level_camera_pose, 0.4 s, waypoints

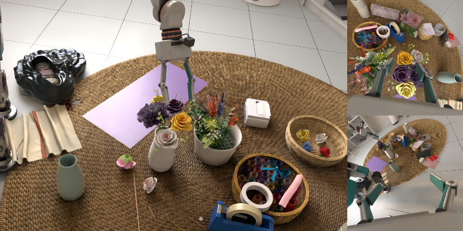R -610 610 381, 75 60 29, 19 23 -95, 144. L 98 704 856, 21 83 -52, -93 0 -38, 75. Camera 1049, 8 67 73, 99 -11 0
R348653345575560529519523405144 L525676464521583448407500462075

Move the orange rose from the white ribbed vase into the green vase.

L529691455522583448408500462075
